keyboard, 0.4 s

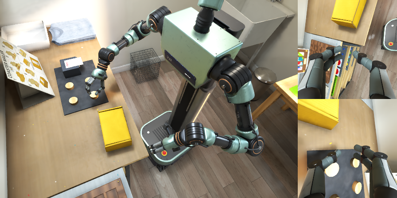R -266 906 671, -32 67 -67, -72 -64 -29, 30, tips 0 -24 145, 12 24 147, -12 23 146. L 90 836 312, -57 82 5, 71 47 52, 26, tips 0 22 145, 12 -21 146, -12 -21 147. Base. Camera 1028, 6 82 58, 100 -7 0

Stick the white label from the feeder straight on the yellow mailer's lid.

R> a3 w2 x1 thumb 0 -1 0 index 0 -2 0 middle 0 1 0
